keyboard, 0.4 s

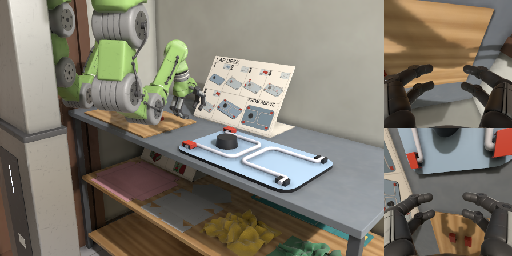R -4 418 1406, 22 95 22, -75 31 -59, 52, tips 18 -34 133, 18 34 133, -18 34 134, -18 -34 134. L -347 409 1714, 8 94 33, -71 -18 68, 52, tips 19 34 133, 18 -34 133, -18 -34 133, -18 34 133. Base. Camera 518, 0 32 95, 100 0 0

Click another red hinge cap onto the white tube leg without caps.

R> a65 w61 i6 e26 j5
